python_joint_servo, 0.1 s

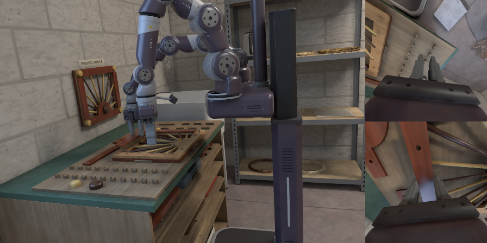R joints -16 55 22 60 0 43 -71, 542 -47 75, -1 0 -100, -100 4 1, 39. L joints 31 16 23 127 0 14 -15, 292 330 157, 0 0 -100, -29 96 0, 17. Torso joints 698. Base. Camera -120 1217 435, 31 -92 -22, -95 -29 -10
right.servo_j([-0.285, 0.962, 0.378, 1.055, -0.002, 0.749, -1.245])
right.gripper.move(0.039)
left.servo_j([0.549, 0.279, 0.401, 2.220, 0.003, 0.236, -0.261])
left.gripper.move(0.017)
torso.move(0.698)
base.move(0.000, 0.000, 0.000)

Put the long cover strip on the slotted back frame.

right.servo_j([-0.283, 0.994, 0.369, 1.031, 0.004, 0.765, -1.251])
right.gripper.move(0.000)
left.servo_j([0.549, 0.279, 0.401, 2.220, 0.002, 0.236, -0.260])
